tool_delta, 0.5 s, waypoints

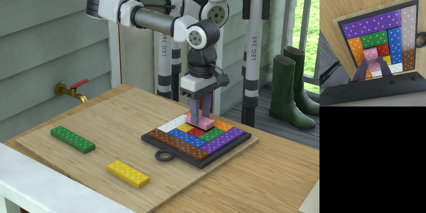R 99 659 1228, -1 100 -1, -69 -1 -72, 34. Camera 720, 0 46 89, 100 1 0

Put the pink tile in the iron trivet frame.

R500499511500500500489
